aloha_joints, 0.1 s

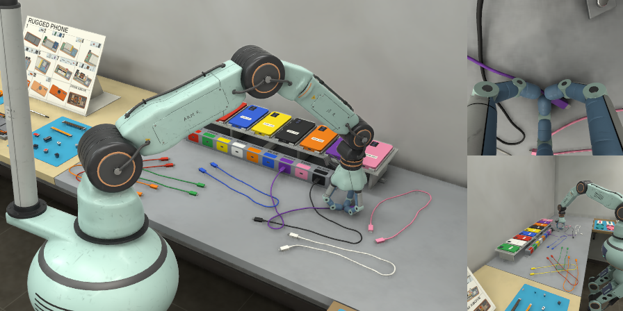R joints 37 58 70 6 47 17, 473 -380 -1, -1 1 -100, 52 -85 -1, 6, tips 0 -15 130, 8 4 132, -7 3 132. Torso joints 282. Base. Camera -865 -771 1019, 74 41 -53, 48 -87 0
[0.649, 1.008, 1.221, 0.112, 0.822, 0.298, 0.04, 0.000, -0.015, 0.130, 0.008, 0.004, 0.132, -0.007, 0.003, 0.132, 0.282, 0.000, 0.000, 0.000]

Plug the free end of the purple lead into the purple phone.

[0.650, 1.000, 1.223, 0.110, 0.828, 0.300, 0.00, 0.000, -0.014, 0.131, 0.004, 0.003, 0.129, -0.003, 0.002, 0.129, 0.282, 0.000, 0.000, 0.000]
